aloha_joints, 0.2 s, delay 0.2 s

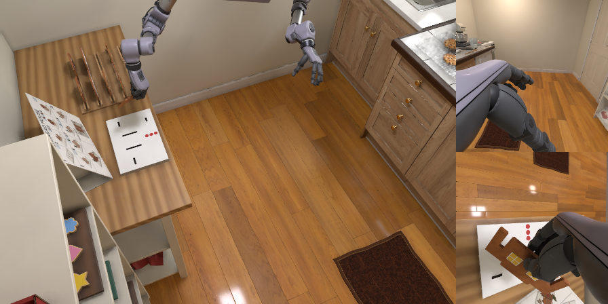R joints 5 35 113 38 -95 -65, 443 -445 202, 14 -54 -83, 32 82 -48, 1, tips 16 42 122, 22 59 125, 5 57 124, -12 43 55, -28 40 51. L joints -52 8 138 -35 -28 91, 297 301 244, 63 -29 -72, -63 -73 -25, 96, tips 15 12 123, 26 -105 124, 5 -106 125, -16 -106 122, -40 -102 103. Torso joints 713. Base. Camera 1584 131 1425, -58 -8 -81, -12 99 -1
[-0.908, 0.140, 2.408, -0.614, -0.488, 1.580, 1.00, 0.015, 0.012, 0.123, 0.026, -0.105, 0.124, 0.005, -0.106, 0.125, -0.016, -0.106, 0.122, -0.040, -0.102, 0.103, 0.081, 0.613, 1.974, 0.657, -1.663, -1.139, 0.02, 0.016, 0.042, 0.122, 0.022, 0.059, 0.125, 0.005, 0.057, 0.124, -0.012, 0.043, 0.055, -0.028, 0.040, 0.051, 0.713, 0.000, 0.000, 0.000]

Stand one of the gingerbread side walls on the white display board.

[-0.907, 0.137, 2.408, -0.613, -0.488, 1.576, 1.00, 0.015, 0.012, 0.123, 0.026, -0.105, 0.124, 0.005, -0.106, 0.125, -0.016, -0.106, 0.122, -0.040, -0.102, 0.103, 0.113, 0.762, 1.880, 0.927, -1.480, -0.931, 0.00, 0.016, 0.057, 0.116, 0.021, 0.049, 0.122, 0.005, 0.049, 0.120, -0.012, 0.043, 0.055, -0.028, 0.040, 0.051, 0.713, 0.000, 0.000, 0.000]
